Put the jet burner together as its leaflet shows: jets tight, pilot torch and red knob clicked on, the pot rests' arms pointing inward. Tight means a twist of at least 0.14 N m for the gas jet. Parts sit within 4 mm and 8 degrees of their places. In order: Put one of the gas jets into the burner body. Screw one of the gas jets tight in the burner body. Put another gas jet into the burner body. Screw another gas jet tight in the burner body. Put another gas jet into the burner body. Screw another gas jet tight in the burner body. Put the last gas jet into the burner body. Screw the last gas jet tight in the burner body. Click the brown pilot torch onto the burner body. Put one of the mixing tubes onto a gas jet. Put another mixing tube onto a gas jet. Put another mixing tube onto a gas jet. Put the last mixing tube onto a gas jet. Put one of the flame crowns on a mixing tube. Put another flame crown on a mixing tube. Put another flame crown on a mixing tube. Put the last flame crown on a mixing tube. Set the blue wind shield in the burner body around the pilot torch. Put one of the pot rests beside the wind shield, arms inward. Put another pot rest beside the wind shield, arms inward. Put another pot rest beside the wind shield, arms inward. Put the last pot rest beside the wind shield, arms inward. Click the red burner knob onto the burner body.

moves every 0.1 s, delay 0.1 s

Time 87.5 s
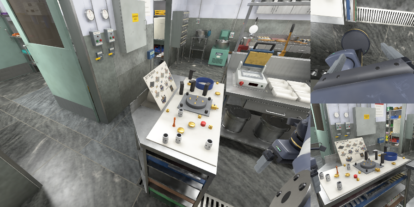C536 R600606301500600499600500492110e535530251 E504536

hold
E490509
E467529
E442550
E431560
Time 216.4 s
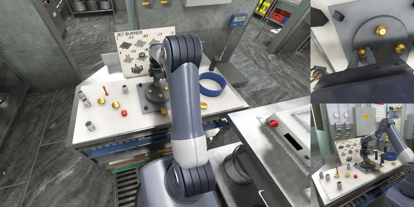C552 R505647404500600500528500404024e519548330 E486552

R501499499500555500500
R501499499500554500500
R501499499500555500500
R501499499499554500500
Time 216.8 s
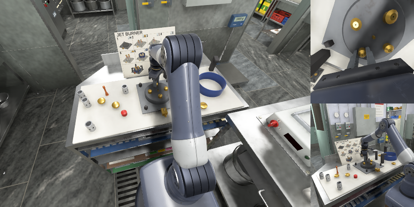C552 R505647404500600500448500414024e519548330 E486552

R501499499500552501510
R501499499500533501509
hold
hold
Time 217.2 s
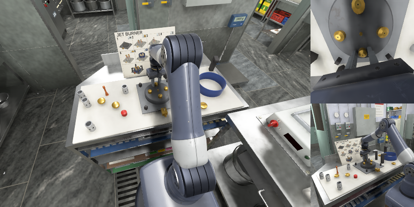C552 R505647404500600501409500458033e519548330 E486552

R500499499500496500500
R500499499500477500500
R500499499500456500500
R501499499500447500500
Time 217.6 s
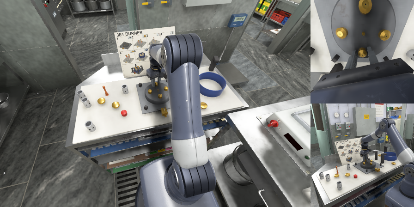C552 R505647404500600500421500438033e519548330 E486552

R501499499501446500500
R501500500501445500500
R500499499501445500500
R500499499500445500500
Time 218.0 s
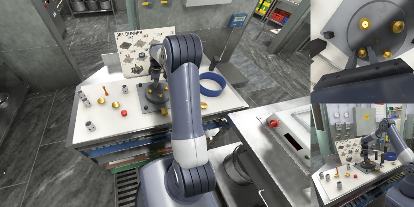C552 R505647404500600500492500400033e519548330 E486552

R501499499500445500500
R501500499501446500500
R501499499501445500500
R500499499501445500500
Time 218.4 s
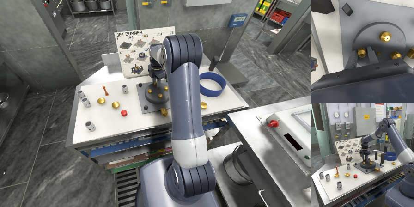C552 R505647404500600500568500427033e519548330 E486552

R500499500500446500500
R501499499500446499500
R501500499501445500500
R500500499501446500500
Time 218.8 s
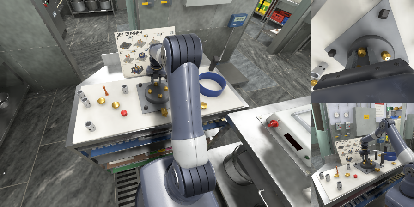C552 R505647404500600500600500501033e519548330 E486552

R501499499500446500500
R501499499500446500500
R501499499501447500500
R500499499501445500500
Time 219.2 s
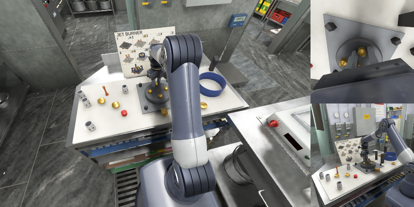C552 R505647404500600500567501574033e519548330 E486552

R500499499501445500500
R501499500501445499500
R501499500501446499500
R500499499500446500500
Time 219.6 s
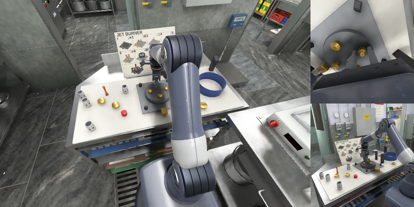C552 R505647404500600500491500600033e519548330 E486552

R500500499500446500500
R501500499500445500500
R501499499501445500500
R500499499501446500500
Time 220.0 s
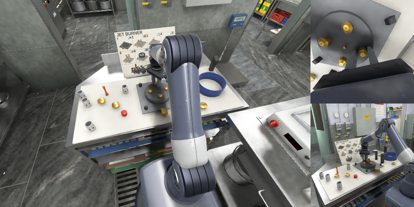C552 R505647404500600500421500561033e519548331 E486552

R500499499501448500500
R501499499500469500500
R501499499500490500500
hold
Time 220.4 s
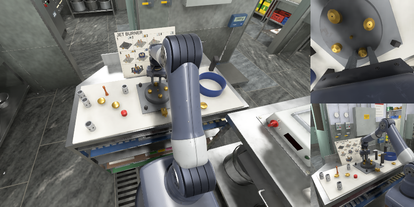C552 R505647404500600500400500506033e519548330 E486552

R500499499500500500467
hold
hold
hold
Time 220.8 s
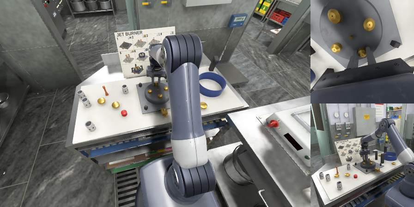C552 R505647404500600500400500506024e519548330 E486552

hold
hold
R501500499500523500500
R501500499500546500500
R501500499500554500500
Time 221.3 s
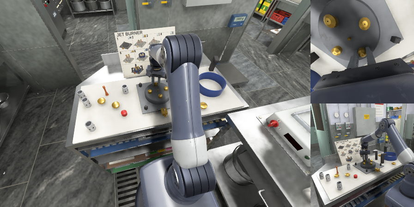C552 R505647404500600500405500530024e519548330 E486552

R502500499500554500500
R502500499499555500500
R502500499499554501500
R502500499500554500500
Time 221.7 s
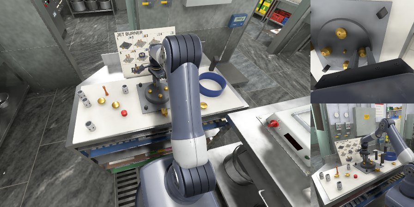C552 R505647404500600500457500590024e519548330 E486552

R502500499500554500500
R502500499499554500500
R502500499499555500500
R502500499499554500500
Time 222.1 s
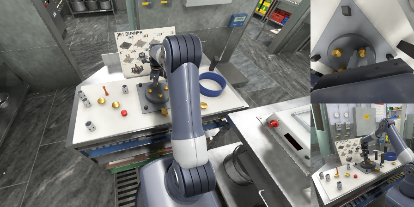C552 R505647404500600500537500593024e519548330 E486552

R502500498499554500500
R502500498499555500500
R502500498499555500500
R502500498499554501500
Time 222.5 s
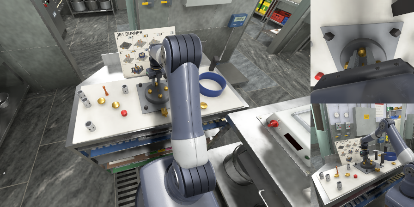C552 R505647404500600500593500536024e519548330 E486552

R501500498499555501500
R501500498499554501500
R501500498499554500500
R501500498499555500500
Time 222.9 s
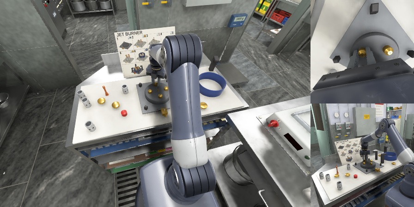C552 R505647404500600500590500456024e519548330 E486552

R501500498500555501500
R501500498500554501500
R501500499499555500500
R501500499499555500500
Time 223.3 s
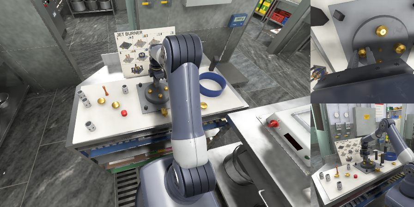C552 R505647404500600500528500404024e519548330 E486552

R501500499500554500500
R501500499500554500500
R501500499500553501500
R501500499500554501500
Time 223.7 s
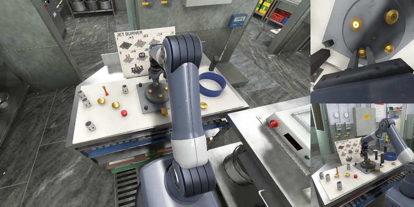C552 R505647404500600500448500414024e519548330 E486552

R501500499499550500510
R501499499499531500509
R500499499500511500500
hold
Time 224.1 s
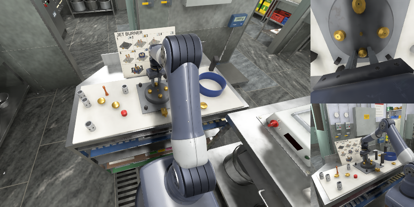C552 R505647404500600500410500457033e519548330 E486552

R500499499500496500500
R501499500500479501500
R501499500500460500500
R501499499501451500500
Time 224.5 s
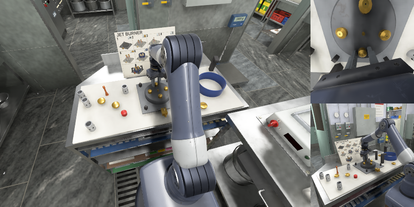C552 R505647404500600500420500439033e519548330 E486552

R500500499501449500500
R501499499500449500500
R500499499500449500500
R500499499500449500500
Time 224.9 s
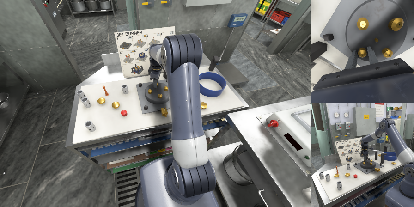C552 R505647404500600500486500401033e519548330 E486552

R501499499501450500500
R501500499501449500500
R501499499500450500500
R500499500500450500500
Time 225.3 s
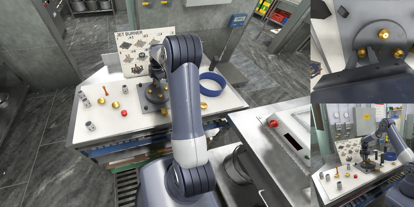C552 R505647404500600500558500419033e519548330 E486552

R500499500500449500500
R501500499501450500500
R501500499501453500500
R501499499500470500500
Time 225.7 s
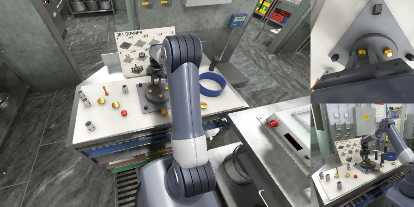C552 R505647404500600500598500481033e519548331 E486552

hold
hold
R500499499500500500467
hold
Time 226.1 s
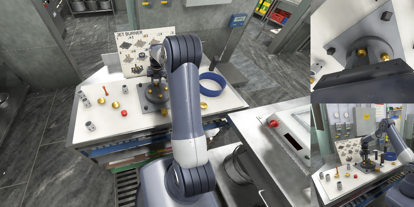C552 R505647404500600500600500499033e519548331 E486552

hold
hold
hold
hold
R501500499500523500500
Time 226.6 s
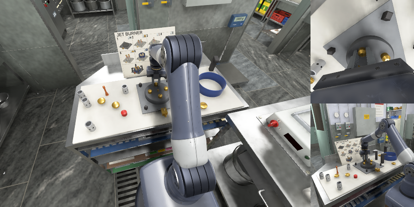C552 R505647404500600499600500499024e519548331 E486552

R501500499500545500500
R501500499500552500500
R501500499500550500500
R501500499500538500500
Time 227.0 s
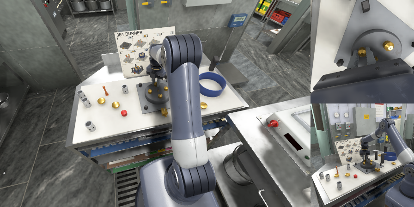C552 R505647404500600500580500440024e519548331 E486552

R501500499500525500500
R501500499500519500500
R501500499499517500500
R501500499499517500500
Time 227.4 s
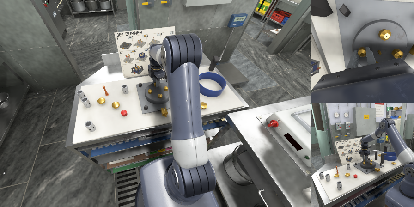C552 R505647404500600500551500414024e519548330 E486552

R501500499500518500500
R501500499500518500500
R501500499500517500500
R501499499500517500500
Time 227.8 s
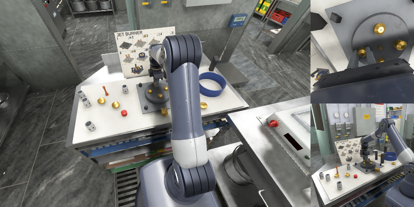C552 R505647404500600500526500404024e519548331 E486552

R501499499500517500500
R501499499500518500500
R501499499500518500500
R501499499500517500500
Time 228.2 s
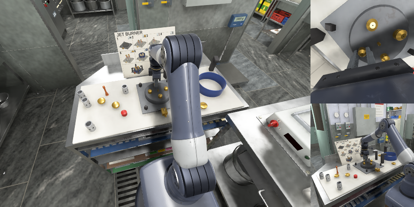C552 R505647404500600500500500400024e519548330 E486552

R501499499500518500500
R501499499500518500500
R501499499500517500500
R501499499500513500500
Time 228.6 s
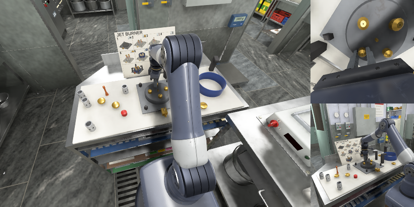C552 R505647404500600500473500404024e519548330 E486552

R501499499500508500500
R501499499500506500500
R500499499500506501500
R500499499500507501500
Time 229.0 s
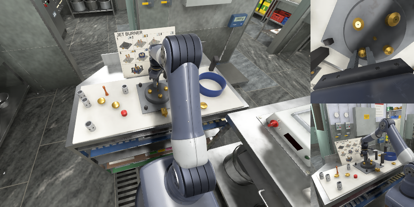C552 R505647404500600500462500408024e519548330 E486552

R500499499500507500500
R501499499500506500500
R501499499500506500500
R501499499500507500500
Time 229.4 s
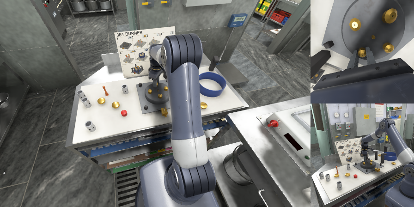C552 R505647404500600500454500411024e519548330 E486552

R501499499500507500500
R501499499500498500500
hold
hold
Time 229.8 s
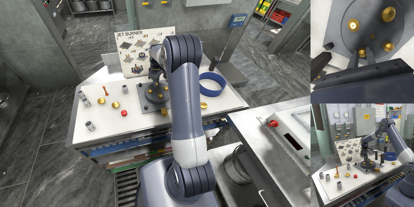C552 R505647404500600500451500413024e519548330 E486552

hold
hold
R500499499500499500510
R500499499500499500509
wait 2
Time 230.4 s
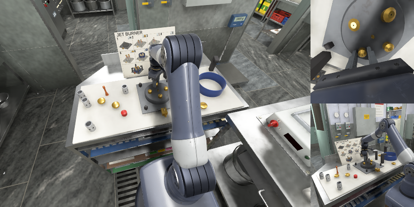C552 R505647404500600500452500412034e519548330 E486552

R501497499
R501491499
R499482499
R493469498
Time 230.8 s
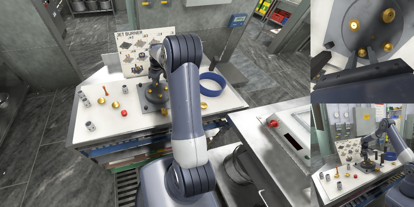C552 R505646403500600500452500412033e519548330 E486552

R484463497500499500500
R470469495500493500500
R460480493500488500500
R457489493500485500500
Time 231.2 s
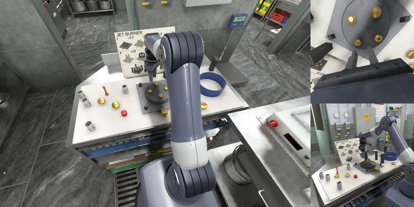C552 R497632403500600500456500410033e517545326 E486552

R460494493500483500500
R462497493500483501500
R464499494500483501500
R465499494500483500500
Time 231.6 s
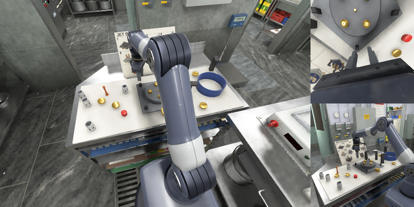C552 R479629400500600500479500402033e509546325 E486552

R466500494500483500500
R467499494500483501500
R467499494500483501500
R466499494500483500500
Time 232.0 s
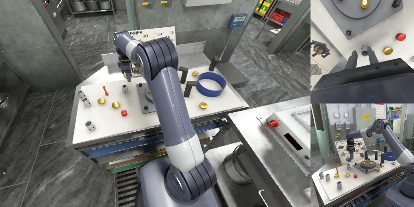C552 R464629398500600500505500400033e502549326 E486552

R465500494500483500500
R465500494500483501500
R462500494500483501500
R460502493501483500500
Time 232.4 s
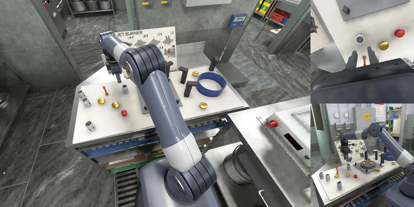C552 R448629396500600500531500405033e494555327 E486552

R458504493501484500500
R460505493500489501500
R467508494500495501500
R481509496500498500500
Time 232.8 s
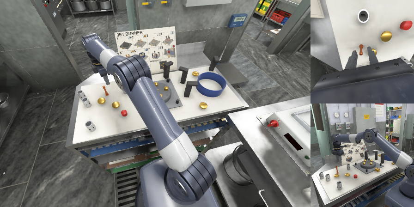C552 R430631394500600500551500414033e483565328 E486552

R493508498
hold
hold
R501499500
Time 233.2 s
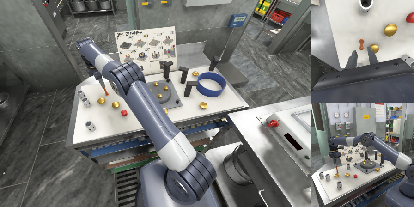C552 R424635393500600500552500415033e479569329 E486552

hold
R501501500
R502507501
R502514502
